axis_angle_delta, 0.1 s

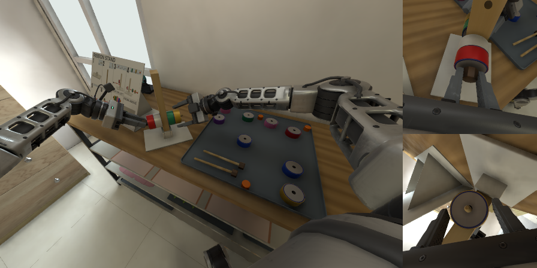R 588 -126 95, 48 75 -45, -71 3 -70, 71. L 597 17 97, -4 -81 -58, -100 4 1, 22. Base. Head -23 42. Camera 117 -33 415, 69 -29 -67, -39 -92 0

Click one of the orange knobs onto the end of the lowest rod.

right position: -0.2 -0.2 0.2
left position: 0.0 0.0 0.0; gripper: 0.0
base: 0.0 0.0 0.0
